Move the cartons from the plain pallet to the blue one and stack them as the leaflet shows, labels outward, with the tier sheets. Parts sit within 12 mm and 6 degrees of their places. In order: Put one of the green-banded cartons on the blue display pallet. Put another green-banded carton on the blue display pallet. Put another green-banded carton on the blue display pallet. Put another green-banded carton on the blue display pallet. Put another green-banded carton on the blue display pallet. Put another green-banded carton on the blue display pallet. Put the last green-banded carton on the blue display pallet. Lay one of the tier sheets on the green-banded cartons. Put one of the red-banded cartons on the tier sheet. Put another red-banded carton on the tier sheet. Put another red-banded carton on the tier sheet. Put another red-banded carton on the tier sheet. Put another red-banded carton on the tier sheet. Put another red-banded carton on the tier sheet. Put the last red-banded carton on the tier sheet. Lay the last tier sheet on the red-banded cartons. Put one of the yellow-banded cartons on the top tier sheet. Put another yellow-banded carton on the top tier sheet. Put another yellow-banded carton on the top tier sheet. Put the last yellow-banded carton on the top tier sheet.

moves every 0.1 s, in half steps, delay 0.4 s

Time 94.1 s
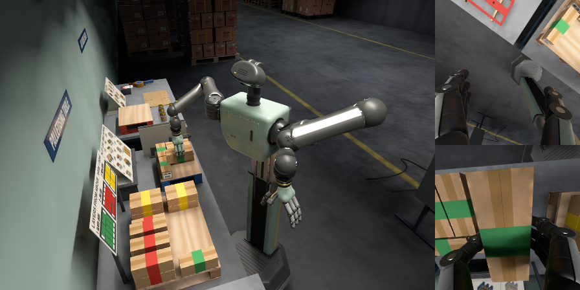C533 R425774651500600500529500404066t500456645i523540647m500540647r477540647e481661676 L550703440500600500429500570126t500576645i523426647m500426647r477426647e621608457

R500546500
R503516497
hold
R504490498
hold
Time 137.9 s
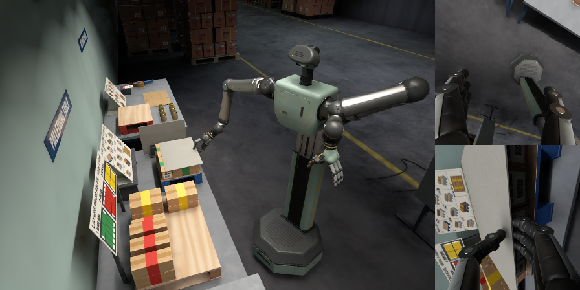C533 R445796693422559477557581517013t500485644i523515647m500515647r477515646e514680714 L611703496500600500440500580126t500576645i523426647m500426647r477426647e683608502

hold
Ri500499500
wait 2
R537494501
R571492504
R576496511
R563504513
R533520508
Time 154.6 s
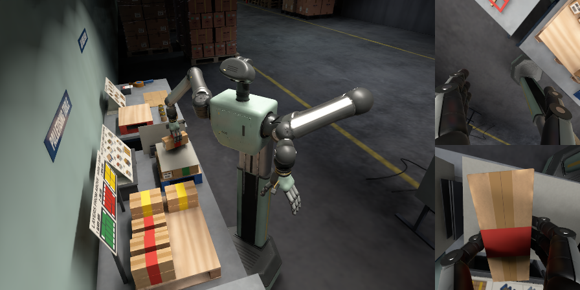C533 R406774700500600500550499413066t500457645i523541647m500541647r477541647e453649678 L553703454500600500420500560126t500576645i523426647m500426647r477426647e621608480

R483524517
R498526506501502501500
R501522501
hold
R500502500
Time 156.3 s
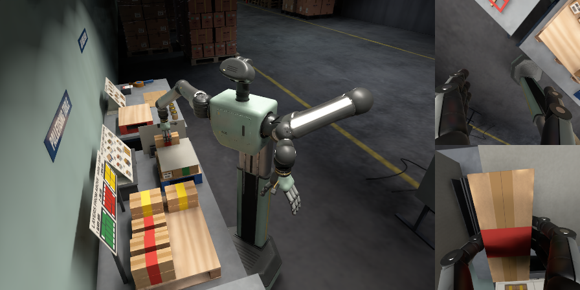C533 R389783714500600499529499404066t500457645i523541647m500541647r477541647e437665673 L552703454500600500420500560126t500576645i523426647m500426647r477426647e621608480

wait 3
Rt500509500i500495500m500495500r500495500
Rt500501500i500499500m500499500r500499500
Rt500499500i500501500m500501500r500501500
hold
Rt500499500i500501500m500501500r500501500
Ri500501500m500501500r500501500
Rt500496500i500505500m500505500r500505500
Rt500495500r500505500
Rr500504500
Rt500498500
hold
hold
R503472500
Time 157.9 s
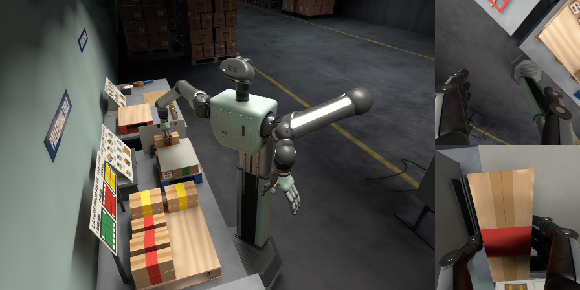C533 R389782714500600499529499404077t500452645i523546647m500546647r477547647e437665673 L552703454500600500420500560126t500576645i523426647m500426647r477426647e621608480

R504444496500498500500
R503424476500492500500
R500420446500482500500
R496444414500468500500
R493480387500458500500
R491500372499454499500e505474497
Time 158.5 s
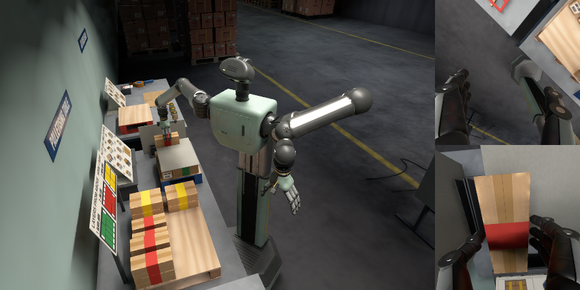C533 R389775713500600499530499405079t500451645i523547647m500547647r477547647e440656675 L552703454500600500420500560126t500576645i523426647m500426647r477426647e620608480

R494502371499454499500
R494500374500454500500
R495500373499454501500
R498500373497454500500e475498489
R500500374499454499500e467506486
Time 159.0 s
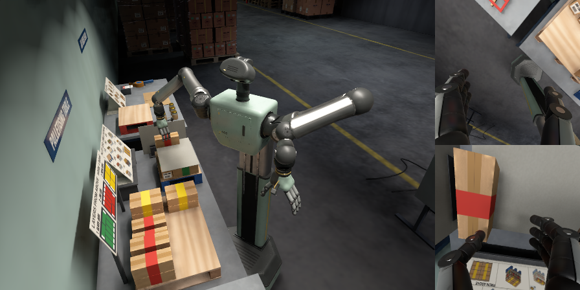C533 R388766686500600500560500420079t500451645i523547647m500547647r477547647e443644674 L553703454500600500420500560126t500576645i523426647m500426647r477426647e620608480

R498500370500452500500e461506484
R500500374500454500500e450512477
R501500375499454499500e447518475
R503500377499454499500e444526472
R505500374500454500500
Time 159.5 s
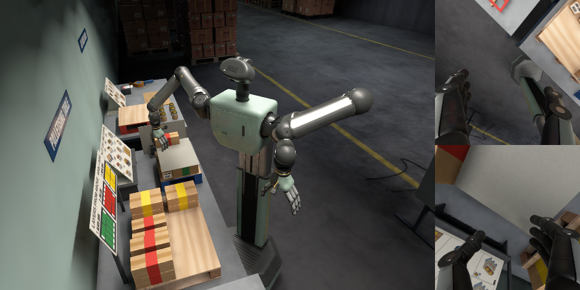C533 R386766655500600500586500450079t500451645i523547647m500547647r477547647e437642671 L552703454500600500420500560126t500576645i523426647m500426647r477426647e620608480

R505500374499454501500
R505500376500456500500
R505500371500454500500
R507500375500454500500
R508500373500454500500
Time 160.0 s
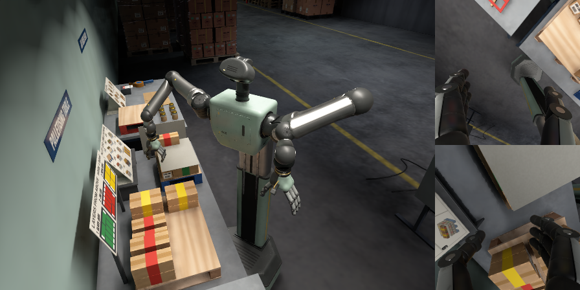C533 R386766620501600500600500492079t500451645i523547647m500547647r477547647e423648664 L552703454500600500420500560126t500576645i523426647m500426647r477426647e620607480

R509498372499452501500
R512498372499452501500
R512500375500454500500
R514500373500454500500
R515500374500456500500e462540383
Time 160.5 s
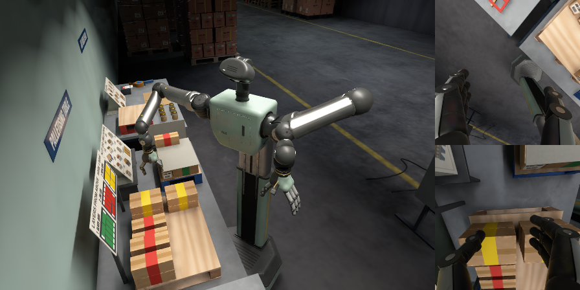C533 R387767586500600501594499534079t500451645i523547647m500547647r477547647e404660647 L552703454500600500420500560126t500576645i523426647m500426647r477426647e621608480

R516500373499454501500e467518374
R517500376499454501500e474494370
R518498377500456500500e482474366
R519498376500454500500e493474366
R521498377499454501500e506478364
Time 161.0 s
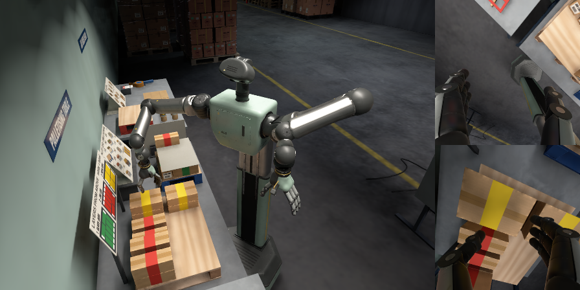C533 R391767547501600500567499574079t500451645i523547647m500547647r477547647e389674612 L552703454500600500420500560126t500576645i523426647m500426647r477426647e621608480

R524500374499454501500e518480369
R522498375499454501500e529490371
R525498375500454500500e542496371
R527500379499456499500
R527500382497456500500
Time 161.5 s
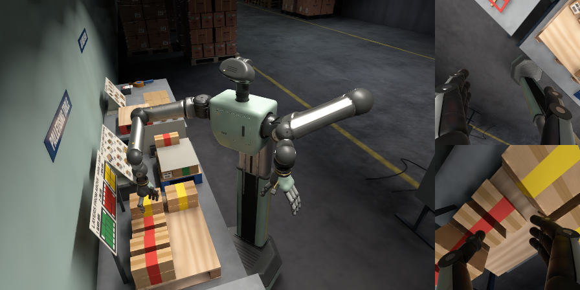C533 R396767512500600501529499596079t500451645i523547647m500547647r477547647e389668576 L552703454500600500420500560126t500576645i523426647m500426647r477426647e621608480

R525500394499460501500
R521498417499468501500
R514498443497478500500
R507498471497488500500
R501498496
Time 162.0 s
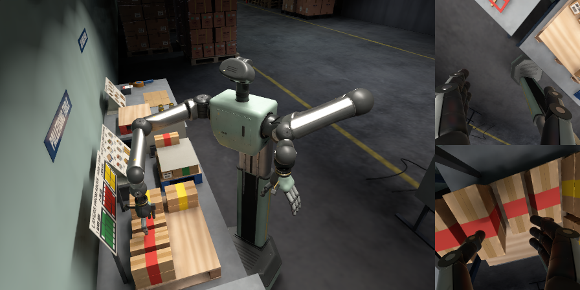C533 R402768479500600501487499599079t500451645i523547647m500547647r477547647e403668544 L553703454500600500420500560126t500576645i523426647m500426647r477426647e621608480

hold
hold
hold
hold
R500500506
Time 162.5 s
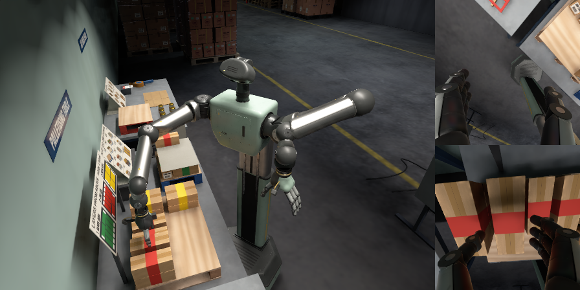C533 R405768468500600500473500596079t500451645i523547647m500547647r477547647e409668536 L553703454500600500420500560126t500576645i523426647m500426647r477426647e621608480

R499500507
hold
hold
hold
hold
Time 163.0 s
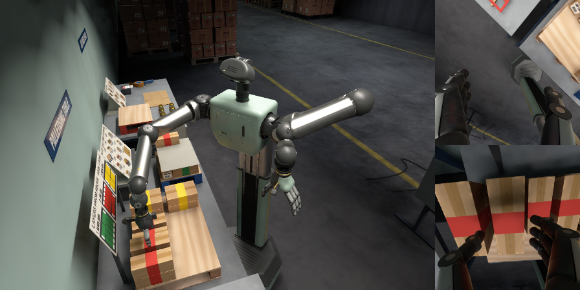C533 R405768468500600500473500596079t500451645i523547647m500547647r477547647e409668537 L553703454500600500420500560126t500576645i523426647m500426647r477426647e621608480

R499520504
R496542504
R498554506
R499554504
R500546503
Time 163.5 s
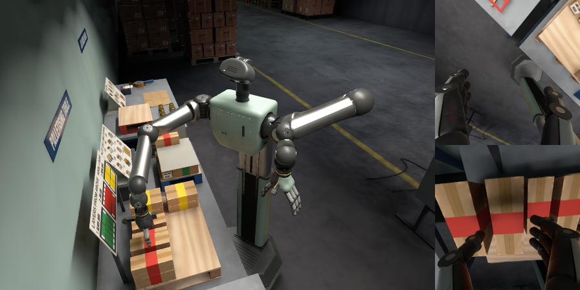C533 R405768468500600500473500596079t500451645i523547647m500547647r477547647e409668537 L553703454500600500420500560126t500576645i523426647m500426647r477426647e621608480

R500534503
R502518504
hold
R500498503
hold
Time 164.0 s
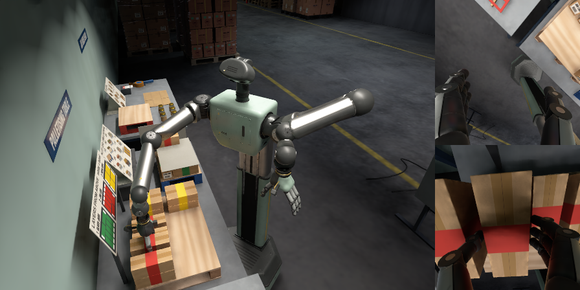C533 R404782468500600500473500596079t500451645i523547647m500547647r477547647e412676534 L553703454500600500420500560126t500576645i523426647m500426647r477426647e621608480

Rt500503500i500499500m500499500r500499500
Rt500506500i500495500m500495500r500495500
hold
Rt500504500i500495500m500495500r500495500
Rt500497500i500495500m500495500r500495500
Rt500498500i500499500m500499500r500499500
Rt500506500i500497500m500497500r500497500
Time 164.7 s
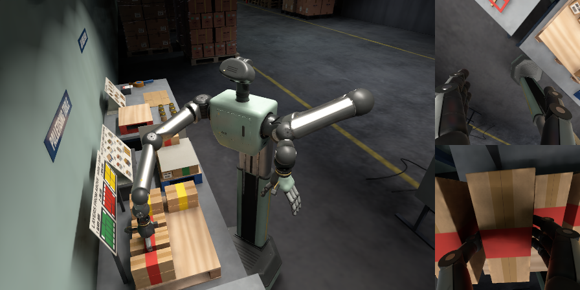C533 R404783468500600500473500596074t500453645i523545647m500545647r477545647e413677534 L553703454500600500420500560126t500576645i523426647m500426647r477426647e621608480

Rt500514498i500493499m500494499r500493499
Rt500519498i500491499m500491499r500491499
Ri500491499m500491499r500491499
Rt500519498i500487499m500487499r500488499
hold
Ri500488499m500488499
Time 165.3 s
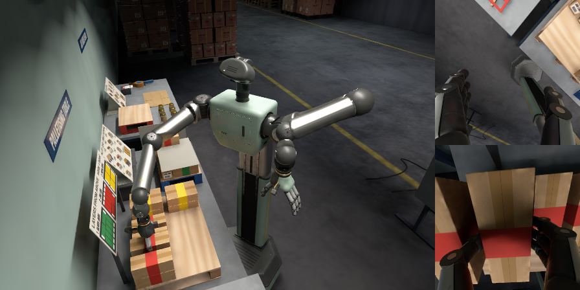C533 R404784468500600500473500596067t500457645i523541646m500541647r477541646e413677534 L553703454500600500420500560126t500576645i523426647m500426647r477426647e621608480

Rt500518498i500489499m500489499
Rt500517498i500490499m500490499r500490499
hold
R500496503
Rt500516498
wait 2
R500466506500502500500
R497438516500506500500
R486430552500520500500
R478438591500534500500
R472452616500544500500
R471464626501548499500
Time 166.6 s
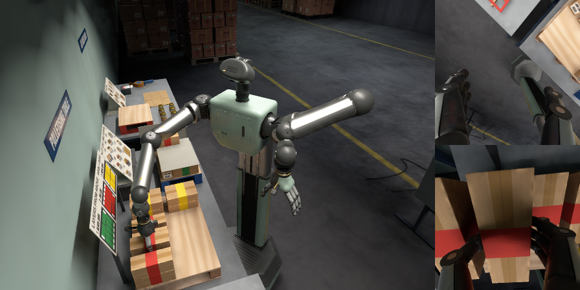C533 R404777469500600500475500597066t500456645i523540647m500540647r477540647e410673536 L553703453500600500420500560126t500576645i523426647m500426647r477426647e621608480

R472474628501550499500
R476474626500552500500
R479478629501552499500e470490621
R481482627501550499500e480488616
R482488626500550500500e490494614
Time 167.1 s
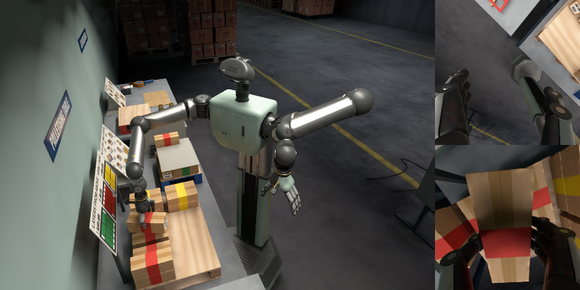C533 R397766498500600500515500599066t500456645i523540647m500540647r477540647e391668566 L552703454500600500420500560126t500576645i523426647m500426647r477426647e621608480

R485494628501552499500e500500618
R486494627501552499500e510494618
R489498630501550499500
R491498631500550500500
R492496629500552500500
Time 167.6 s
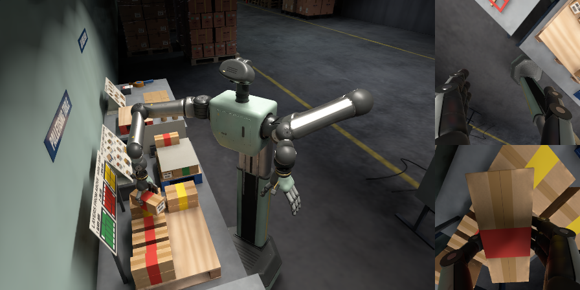C533 R391763533500600500560500580066t500456645i523540647m500540647r477540647e387666601 L552703454500600500420500560126t500576645i523426647m500426647r477426647e621608481

R495496626500552500500
R496496625500550500500
R499498625503550500500
R501498629503552500500
R502496625500550500500
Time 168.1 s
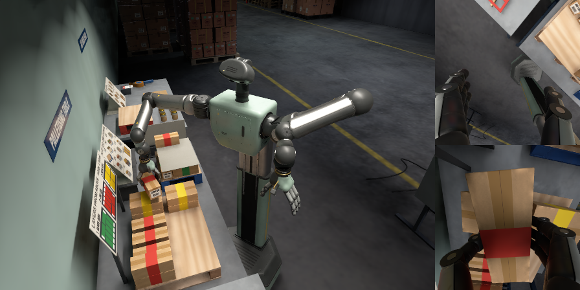C533 R388763568500600499591500542066t500456645i523540647m500540647r477540647e397665636 L552703454500600500420500560126t500576645i523426647m500426647r477426647e621608480

R503498629500552500500
R505502627500552500500e588490573
R508506627501550499500e584496559
R509508626500552500500e585492552
R509508626501552501500e582490543
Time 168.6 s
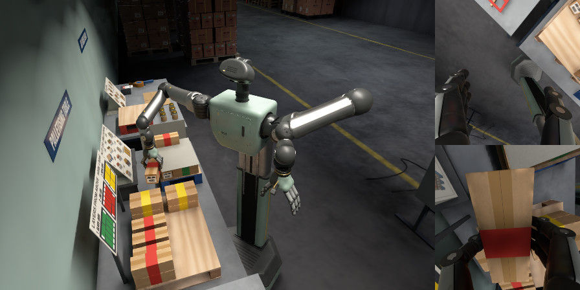C533 R388764603500600500600500495066t500456645i523540647m500540647r477540647e418660661 L552703454500600500420500560126t500576645i523426647m500426647r477426647e621608480

R512508628501552501500e580490536
R513508627501550501500e571494528 Le500500500
R513506627501550501500e567494524
R514508622500550500500e556500518
R517510625500552500500
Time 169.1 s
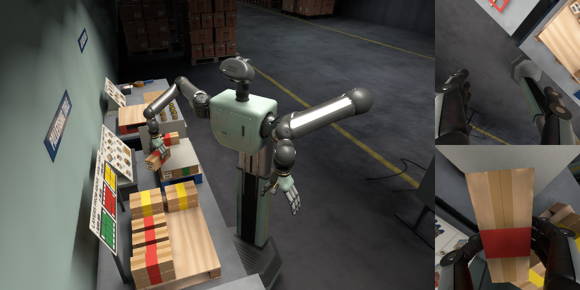C533 R389767633500600500588500453066t500456645i523540647m500540647r477540647e436659673 L552703454500600500420500560126t500576645i523426647m500426647r477426647e620608480

R517508619501550501500
R518508615501548501500
R519512605501542501500e523514504
R513522576501530501500e510522504
R508528545500518500500e497522500
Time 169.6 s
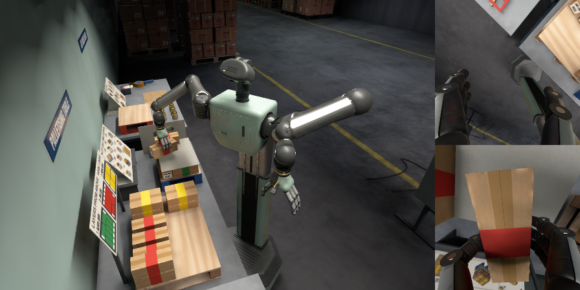C533 R393770668500600500556500417066t500456645i523540647m500540647r477540647e453659679 L552703454500600500420500560126t500576645i523426647m500426647r477426647e621608480

R503518518500508500500e493512499
Re500506500
hold
hold
hold
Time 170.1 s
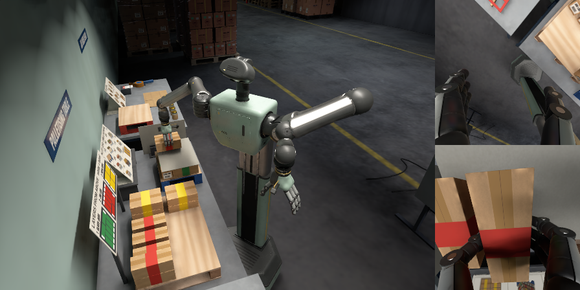C533 R396777689500600499529499404066t500456645i523540647m500540647r477540647e457663680 L552703454500600500420500560126t500576645i523426647m500426647r477426647e621608480

R503496500
R503496497
R504496496
hold
hold
hold
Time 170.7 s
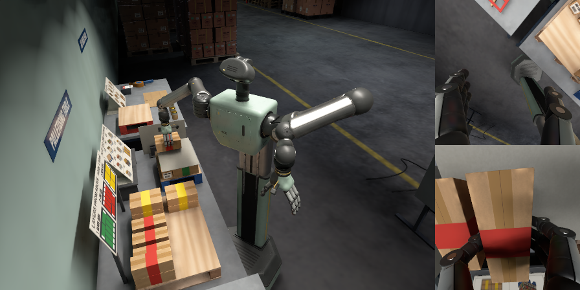C533 R396777689500600500529500404066t500456645i523540647m500540647r477540647e457664680 L552703454500600500420500560126t500576645i523426647m500426647r477426647e621608480

R502512504
R503530508
R502532504
R500522500
R501510499
